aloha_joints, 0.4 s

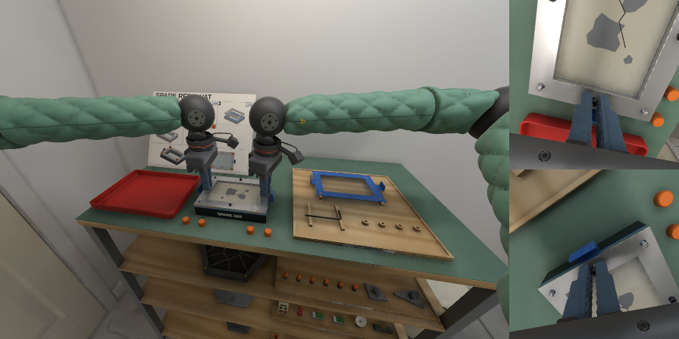R joints 109 43 -96 128 -75 87 -151, 565 -95 56, 0 0 -100, -82 57 0, 7. L joints 107 40 -94 121 104 -89 156, 615 71 57, 0 0 -100, -97 25 0, 7. Torso joints 456. Base. Camera 151 -12 378, 85 -11 -51, -13 -99 0
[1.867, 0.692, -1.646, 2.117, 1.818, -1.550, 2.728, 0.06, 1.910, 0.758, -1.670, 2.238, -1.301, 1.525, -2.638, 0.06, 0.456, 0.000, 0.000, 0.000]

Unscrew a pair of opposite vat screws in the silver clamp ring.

[1.864, 0.693, -1.648, 2.116, 1.815, -1.549, 2.726, 0.20, 1.907, 0.758, -1.670, 2.238, -1.303, 1.524, -2.638, 0.20, 0.456, 0.000, 0.000, 0.000]
